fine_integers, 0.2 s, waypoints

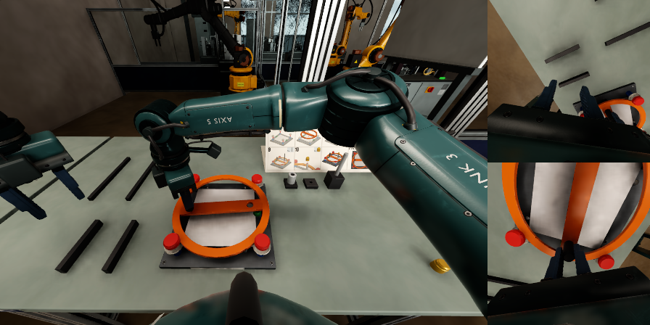R 379 142 941, 0 0 -100, -87 -49 0, 20. L 310 349 1019, 0 0 -100, 79 -61 0, 46. Base. Head 0 38. Camera 115 0 1265, 79 0 -61, 0 -100 0
37900,14212,94073,-27145,15803,-84,2042,31031,34851,101891,-28154,-13861,15,4552,0,0,0,15,6622

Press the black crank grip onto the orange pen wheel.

37897,14216,93563,-27184,15809,-65,0,31104,34905,101812,-28151,-13864,40,4552,5,1,-2,18,6622
